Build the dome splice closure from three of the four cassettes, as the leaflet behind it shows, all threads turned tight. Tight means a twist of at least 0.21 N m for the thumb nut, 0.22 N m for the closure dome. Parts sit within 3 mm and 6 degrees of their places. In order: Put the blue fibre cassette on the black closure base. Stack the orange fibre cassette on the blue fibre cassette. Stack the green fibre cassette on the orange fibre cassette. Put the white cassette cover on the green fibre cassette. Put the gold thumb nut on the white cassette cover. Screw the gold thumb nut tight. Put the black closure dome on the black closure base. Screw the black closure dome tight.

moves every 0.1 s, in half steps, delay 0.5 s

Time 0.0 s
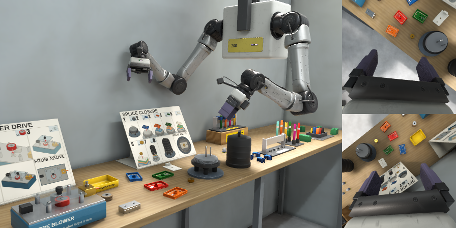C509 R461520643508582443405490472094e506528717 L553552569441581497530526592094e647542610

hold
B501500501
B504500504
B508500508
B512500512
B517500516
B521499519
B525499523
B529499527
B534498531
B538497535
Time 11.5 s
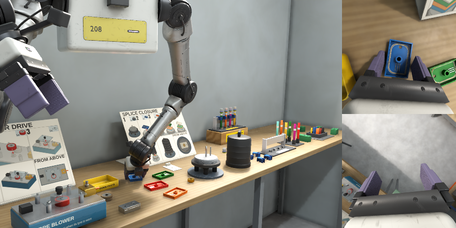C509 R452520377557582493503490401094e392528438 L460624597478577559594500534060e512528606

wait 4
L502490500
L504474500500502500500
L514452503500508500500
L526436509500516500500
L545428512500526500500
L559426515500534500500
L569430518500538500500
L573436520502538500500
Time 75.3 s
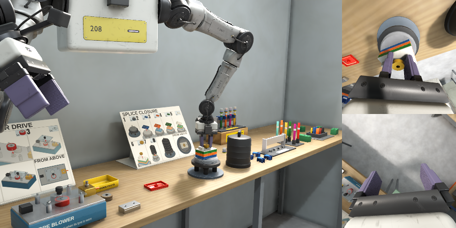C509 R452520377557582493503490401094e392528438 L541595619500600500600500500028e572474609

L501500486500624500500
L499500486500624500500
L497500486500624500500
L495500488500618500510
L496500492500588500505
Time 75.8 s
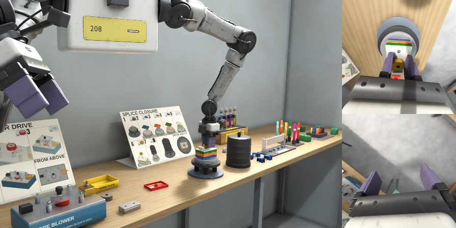C509 R452520377557582493503490401094e392528438 L544595618499600500544500410028e574474606

L498500496500544500500
L502500500498480500500
L504500506498428500500
L505500512500394500500
L503500512500382500500
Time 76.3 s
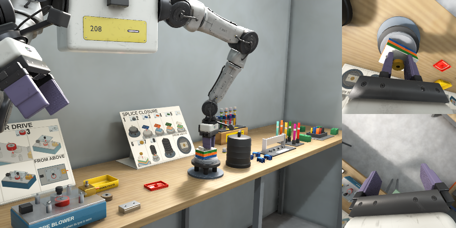C509 R452520377557582493503490401094e392528438 L544595615500600501440500420028e576474604

L501500512500376500500e498500502
L499500512500374500500
L497500510500374500500
L493500512500376500500
L490500509500376500500
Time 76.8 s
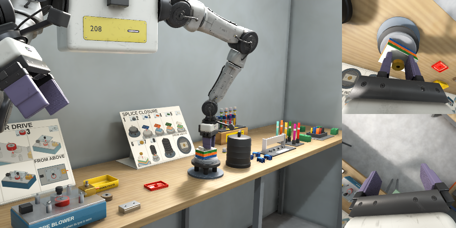C509 R452520377557582493503490401094e392528438 L544595615500600500462500408033e575474605

L490500507500376500500
L488498505500376500500
L488498503500376500500
L488500499498376500500
L488500497498382500486
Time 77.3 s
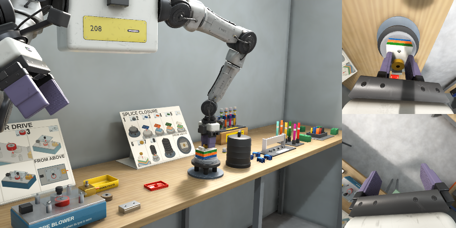C509 R452520377557582493503490401094e392528439 L544595618500600500557500418033e574474606

L492500496500414500500
L496500496500450500500
L498500498500478500500
L500500498
hold
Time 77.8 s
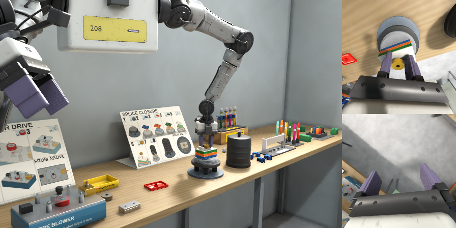C509 R452520377557582493503490401094e392528439 L541595619500600500597500526033e571474610

hold
hold
hold
L504500502500542500500
L508500504500584500500
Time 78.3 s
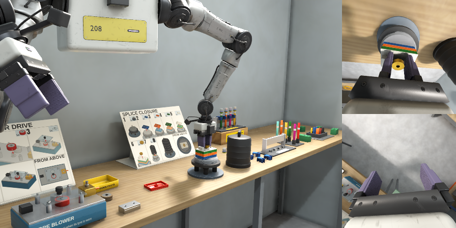C509 R452520377557582493503490401094e392528439 L539595619500600500576500565029e570473611

L510502501500610500500
L512502499500618500500
L512502497500622500500
L512502495500624500500
L512502491500624500500
L509502489500624500500
L507502488500624500500
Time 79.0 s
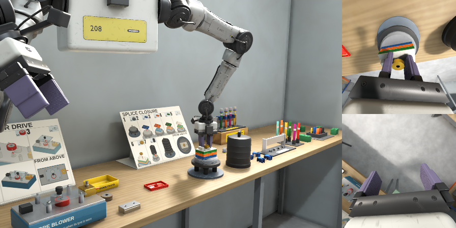C509 R452520377557582493503490401094e392528439 L541595619500600500598500521029e571474610

L505502488500624500500
L501502486500624500500
L499502486500624500500
L497502486500624500500
L495502488500618500510
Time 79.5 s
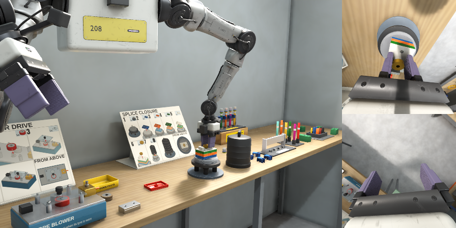C509 R452520377557582493503490401094e392528439 L544595618499600500563500422029e574473607

L496502492500588500504
L498500496500544500500
L500500502500480500500
L502500506500426500500
L505500510500394500500
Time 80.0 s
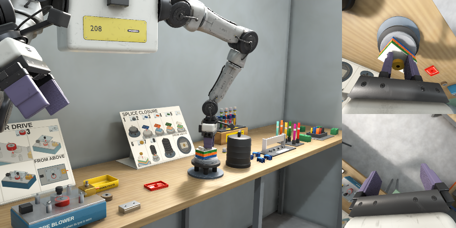C509 R452520377557582493503490401094e392528439 L544595615499600500458500409029e575474604

L503498512500382500500e498498504
L501498512500376500500e498498504
L501500512500374498500e496498506
L497500512500374500500
L493500510500376500500
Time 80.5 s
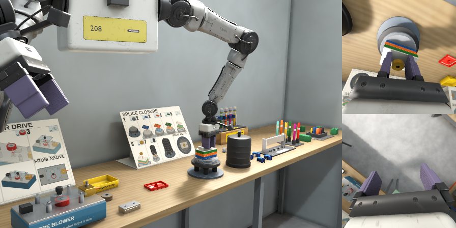C509 R452520377557582493503490401094e392528439 L544595615499600501444500417033e575474604

L490500509500376500500
L490500507500376500500
L488500505500376500500
L488500503500376500500
L488500499500374500500
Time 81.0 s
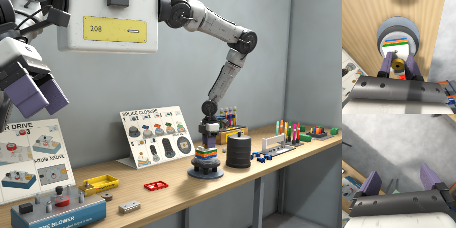C509 R452520377557582493503490401094e392528438 L544595618500600500548500412033e574474606

L490500497500380500486
L492500496500414500500
L494500498500450500500
L498500500500478500500
hold
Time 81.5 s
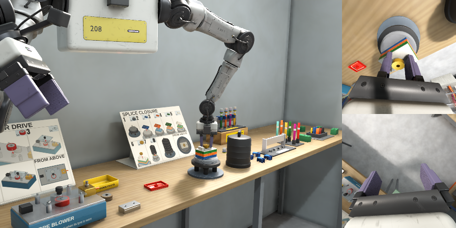C509 R452520377557582493503490401094e392528438 L541595619500600500600500503033e572474609

hold
hold
hold
L504500502500542500500
L508500504500584500500
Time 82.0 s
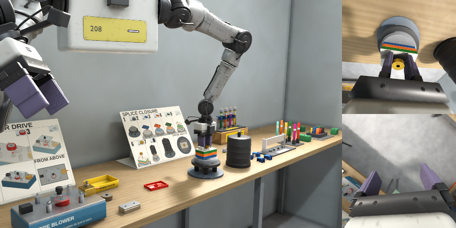C509 R452520377557582493503490401094e392528438 L539595619500600500576500564029e570473611

L510500503500610500500
L512500501500618500500
L512500497500622500500
L512500495500624500500
L512500493500624500500
L510500491500626500500
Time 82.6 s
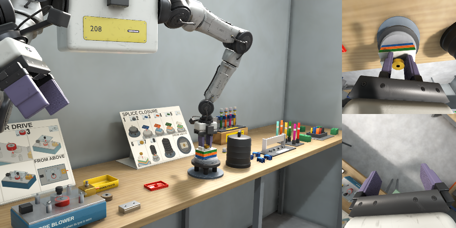C509 R452520377557582493503490401094e392528438 L540595619500600500595500532029e571473610

L507500490500624500500
L505500488500624500500
L503500486500624500500
L501500486500624500500
L497500486500624500500
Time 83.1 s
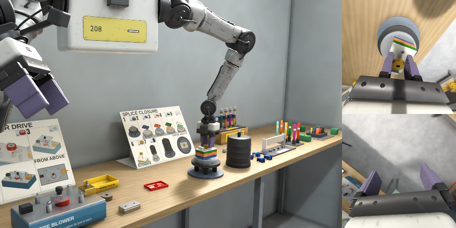C509 R452520377557582493503490401094e392528438 L543595619500600500571500430029e573474608

L495500488500618500510
L495500490500586500504
L498500494500544500500
L502500500500482500500
L506500504500428500500e502500498
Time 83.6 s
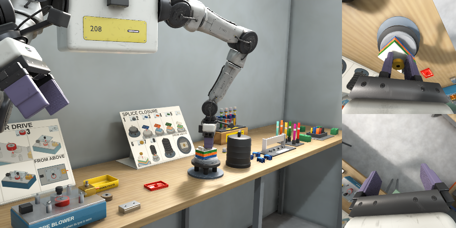C509 R452520377557582493503490401094e392528438 L544595616500600500469500405029e575474605

L505500510500394500500
L505500510500380500500
L501500514500376500500
L499500514500376500500
L495500512500376500500
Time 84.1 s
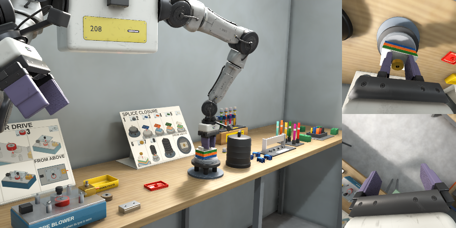C509 R452520377557582493503490401094e392528438 L544595614500600500437500423033e576474604

L493500510500374500500
L492500508500376500500
L490500507500376500500
L488498505500376500500
L486498503500374500500
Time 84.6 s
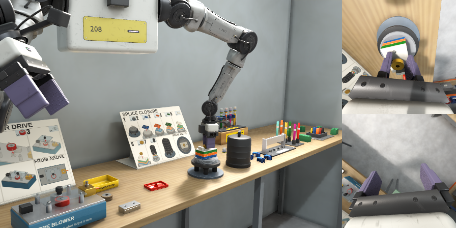C509 R452520377557582493503490401094e392528438 L544595617500600500537500407033e575474605

L488500499500376500500
L490500497500382500486
L492500496500414500500
L496500498500450500500
L498500498500478500500
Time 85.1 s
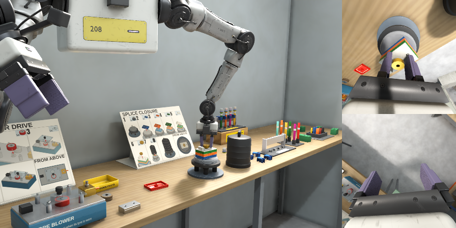C509 R452520377557582493503490401094e392528438 L541595619500600500600500492033e572474608

Le502504496
hold
hold
hold
hold
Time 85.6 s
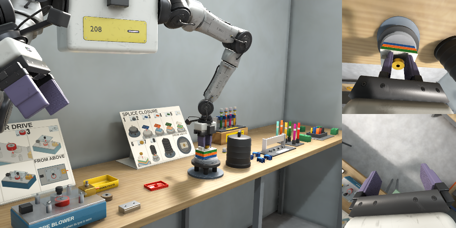C509 R452520377557582493503490401094e392528438 L539595619500600500577500563029e570473611

L504500502500542500500
L508500504500584500500
L510500501500610500500
L512500501500618500500
L512500499500622500500
L512500497500624500500
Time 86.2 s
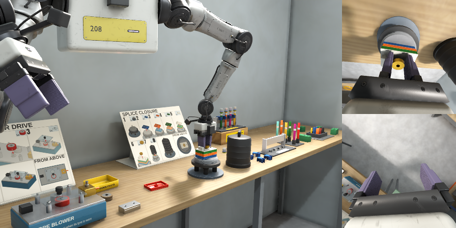C509 R452520377557582493503490401094e392528438 L539595619500600500576500564028e571474611

L512500493500624500500
L512500491500624500500
L509500489500624500500
L507500488500624500500
L503500488500624500500
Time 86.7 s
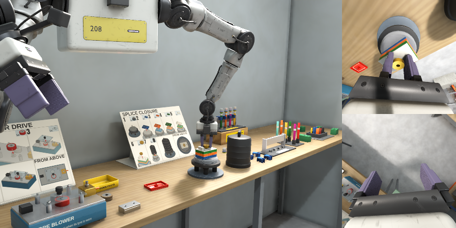C509 R452520377557582493503490401094e392528438 L542595619500600500598500478027e573474608

L501500486500624500500
L499500486500624500500
L497500486500618500510
L497500490500588500506
L500500494498544500500
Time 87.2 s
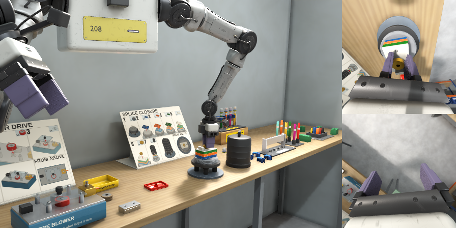C509 R452520377557582493503490401094e392528438 L544595617499600500523500403027e575474606

L502500498498480500500
L504500506500426500500
L505500510500394500500
L505500512500382500500
L501500512500378500500
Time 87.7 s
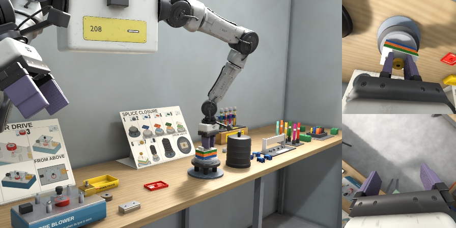C509 R452520377557582493503490401094e392528438 L543595615500600501430500429028e576475604

L499500512500376500500
L495500512500376500500e496502504
L493500512500374500500
L492500506500374500500
L488498509500376500500
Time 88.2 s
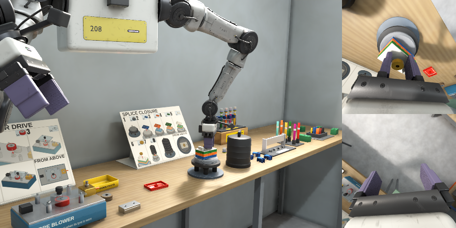C509 R452520377557582493503490401094e392528438 L544595616500600500483500402033e575474605

L488500505500376500500
L488500503498376500500
L488500499498376500500
L488500497500382500486
L492500496500412500500
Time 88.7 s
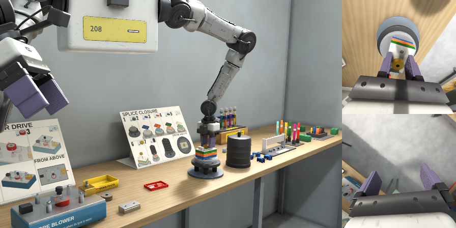C509 R452520377557582493503490401094e392528438 L543595619500600500581500441033e574474607

L496500496500450500500
L500500498500480500500
hold
hold
L500500500500500500500
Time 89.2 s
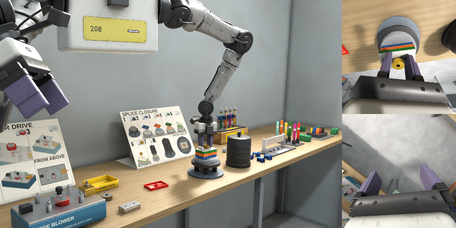C509 R452520377557582493503490401094e392528438 L540595619500600500589500545033e571474610

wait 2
L502500502500540500500
L506500504500584500500
L510500503500610500500
L512500501500618500500
L512500499500624500500
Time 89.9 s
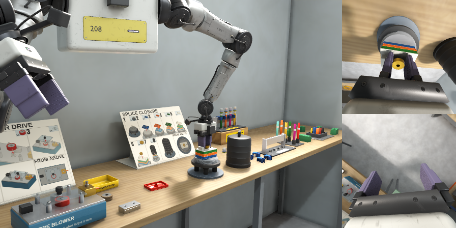C509 R452520377557582493503490401094e392528438 L540595619501600500576500564028e570474611

L512500495500626500500
L512500493500624500500
L510500491500624500500
L507500490500624500500
L505500488500624498500
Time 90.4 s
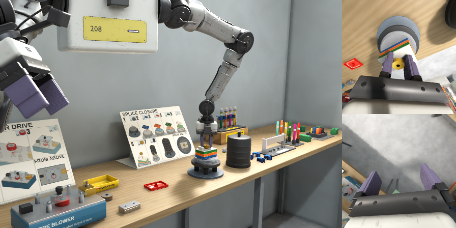C509 R452520377557582493503490401094e392528438 L542595619500600499599500489028e572474609

L503500486500624498500
L501500486500624500500
L497500486500624500500
L495500486500618500510
L495500490498588500506
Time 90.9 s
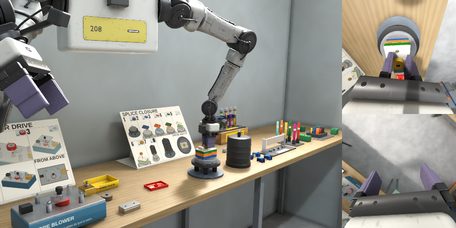C509 R452520377557582493503490401094e392528438 L544595617499600500534500406028e574474606

L498500494498544500500
L502500500500480500500
L504500506500428500500
L505500510500394500500
L503500512500380500500e498496504
